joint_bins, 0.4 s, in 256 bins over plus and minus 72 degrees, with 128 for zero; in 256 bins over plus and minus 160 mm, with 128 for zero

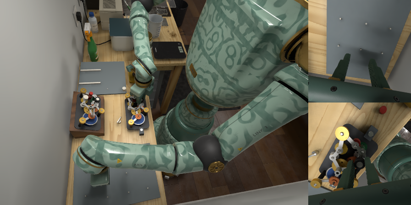R joints 59 17 -100 96 81 -90 -20, 332 -27 75, 1 1 -100, -73 -68 -2, 23. L joints 37 16 -23 66 64 -116 48, 515 260 99, 1 0 -100, 8 100 0, 40. Torso joints 462. Base. Camera 449 394 731, -22 -50 -84, -97 23 12

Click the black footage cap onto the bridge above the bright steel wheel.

127 128 128 126 126 129 127 28 128 128 128 128 128 128 128 93 128 128 128 128
